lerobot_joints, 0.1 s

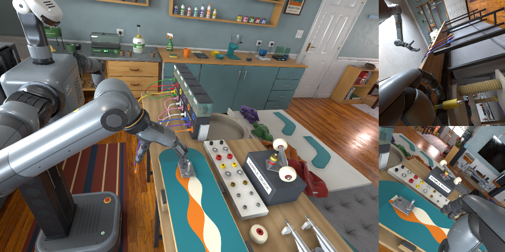R joints -22 85 50 106 -90 82 -173, 444 -421 1175, 0 0 -100, 100 0 0, 96, tips 17 -13 122, 29 106 123, 6 107 125, -18 107 121. L joints 19 74 -108 79 58 91 -68, 350 414 748, 97 -15 -21, 6 93 -36, 13, tips 17 -26 107, 26 -67 109, 6 -44 75, -13 -41 66. Torso joints 663. Base. Camera 393 -826 1570, 24 79 -56, 97 -21 12
{"right_j1.pos": -21.8, "right_j2.pos": 84.9, "right_j3.pos": 49.6, "right_j4.pos": 106.4, "right_j5.pos": -90.5, "right_j6.pos": 82.1, "right_j7.pos": -172.6, "right_grip.pos": 100, "right_thumb_x.pos": 16.8, "right_thumb_y.pos": -12.7, "right_thumb_z.pos": 121.9, "right_index_x.pos": 29.1, "right_index_y.pos": 106.0, "right_index_z.pos": 123.5, "right_middle_x.pos": 5.6, "right_middle_y.pos": 107.0, "right_middle_z.pos": 124.6, "right_ring_x.pos": -18.0, "right_ring_y.pos": 106.8, "right_ring_z.pos": 121.1, "left_j1.pos": 19.1, "left_j2.pos": 73.8, "left_j3.pos": -108.4, "left_j4.pos": 78.9, "left_j5.pos": 57.9, "left_j6.pos": 90.8, "left_j7.pos": -68.1, "left_grip.pos": 13, "left_thumb_x.pos": 17.1, "left_thumb_y.pos": -26.1, "left_thumb_z.pos": 107.5, "left_index_x.pos": 25.8, "left_index_y.pos": -66.7, "left_index_z.pos": 109.1, "left_middle_x.pos": 5.6, "left_middle_y.pos": -43.7, "left_middle_z.pos": 75.2, "left_ring_x.pos": -13.1, "left_ring_y.pos": -40.5, "left_ring_z.pos": 66.4, "t1.pos": 663.5, "forward.pos": 0.0, "left.pos": 0.0, "turn_left.pos": 0.0}

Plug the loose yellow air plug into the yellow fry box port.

{"right_j1.pos": -21.8, "right_j2.pos": 84.9, "right_j3.pos": 49.6, "right_j4.pos": 106.4, "right_j5.pos": -90.5, "right_j6.pos": 82.1, "right_j7.pos": -172.6, "right_grip.pos": 100, "right_thumb_x.pos": 16.8, "right_thumb_y.pos": -12.7, "right_thumb_z.pos": 121.9, "right_index_x.pos": 29.1, "right_index_y.pos": 105.9, "right_index_z.pos": 123.5, "right_middle_x.pos": 5.6, "right_middle_y.pos": 107.0, "right_middle_z.pos": 124.6, "right_ring_x.pos": -18.0, "right_ring_y.pos": 106.8, "right_ring_z.pos": 121.1, "left_j1.pos": 19.0, "left_j2.pos": 73.8, "left_j3.pos": -108.4, "left_j4.pos": 78.9, "left_j5.pos": 57.9, "left_j6.pos": 90.8, "left_j7.pos": -68.3, "left_grip.pos": 12, "left_thumb_x.pos": 17.1, "left_thumb_y.pos": -28.4, "left_thumb_z.pos": 107.5, "left_index_x.pos": 25.1, "left_index_y.pos": -64.2, "left_index_z.pos": 109.1, "left_middle_x.pos": 5.6, "left_middle_y.pos": -43.7, "left_middle_z.pos": 75.1, "left_ring_x.pos": -13.1, "left_ring_y.pos": -40.6, "left_ring_z.pos": 66.3, "t1.pos": 663.5, "forward.pos": 0.0, "left.pos": 0.0, "turn_left.pos": 0.0}
